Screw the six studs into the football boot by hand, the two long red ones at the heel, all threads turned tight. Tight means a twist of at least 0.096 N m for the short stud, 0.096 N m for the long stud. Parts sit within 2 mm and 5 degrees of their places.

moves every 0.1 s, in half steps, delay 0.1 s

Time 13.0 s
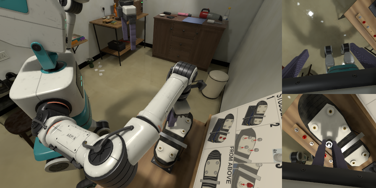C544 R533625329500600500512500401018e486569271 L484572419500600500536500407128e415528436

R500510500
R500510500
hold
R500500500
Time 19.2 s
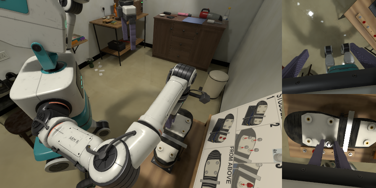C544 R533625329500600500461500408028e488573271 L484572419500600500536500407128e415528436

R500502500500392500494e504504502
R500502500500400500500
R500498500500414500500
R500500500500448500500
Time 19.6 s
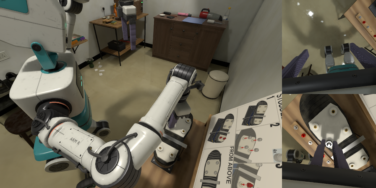C544 R533625329500600500539500408022e488575271 L484572419500600500536500407128e415528436

hold
hold
R500500500500500500491
hold
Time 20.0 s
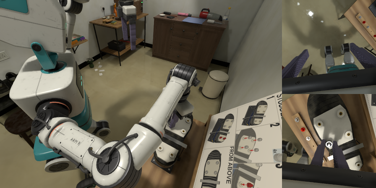C544 R533626329500600500542500409018e488575271 L484572419500600500536500407128e415528436

hold
R500500500500500500492
R500500500500500500492
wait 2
R500500500500538500500
R500500500500576500500e497490501
R500500500500594500500
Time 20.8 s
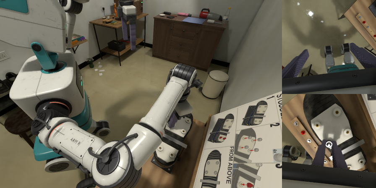C544 R533626329500600500506500400018e488574271 L484572419500600500536500407128e415528436

R500500500500602500500
R500500500500606500500
R500500500500608500500e497488501
R500500500499610502500
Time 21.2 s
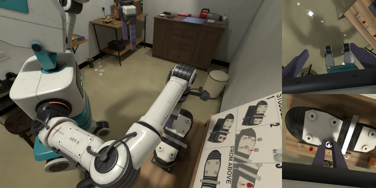C544 R533626329500600500439500421018e487573271 L484572419500600500536500407128e415528436

R500500500499610502500
R500500500500608500500
R500500500500608500500e494488499
R500500500500608500500
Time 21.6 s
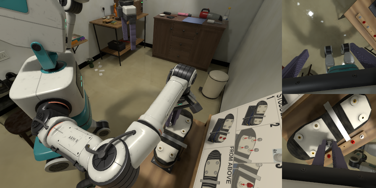C544 R533626329500600500400500493018e487571271 L484572419500600500536500407128e415528436

R500500500500608500500
R500500500500608500500
R500500500499608502500e496488503
R500500500499610502500
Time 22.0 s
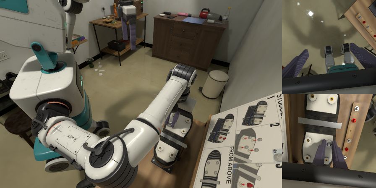C544 R533626329500600500435500576018e486569271 L484572419500600500536500407128e415528436

R500500500500610500500
R500500500500608500500
R500500500500608500500e496488503
R500500500500608500500
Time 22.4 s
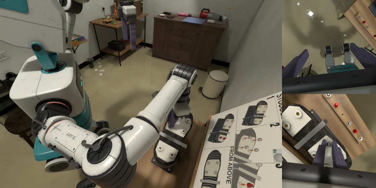C544 R533626329500600501513499599018e485567271 L484572419500600500536500407128e415528436

R500500500499608502500
R500500500499610502500e495482506
R500500500498610499500
R500500500498608499500
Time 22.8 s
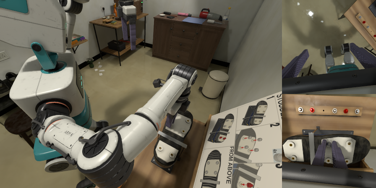C544 R533626329500600500583500556018e484564272 L484572419500600500536500407128e415528436

R500500500499606502500
R500500500499598502500
R500500500500584500510
R500500500500550500500
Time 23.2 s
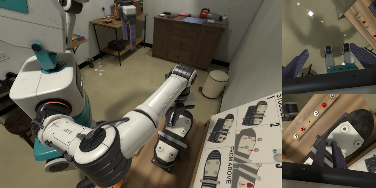C544 R533626329500600500600500496018e483562273 L484572419500600500536500407128e415528436

hold
hold
R500500500500494500500
R500500500500462500500e499498502
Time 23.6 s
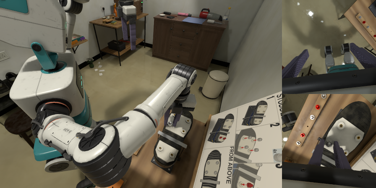C544 R533626329500600500600500494028e483562273 L484572419500600500536500407128e415528436

R500500500500426500500
R500498500500406500500
R500500500500396500500
R500500500500392500500
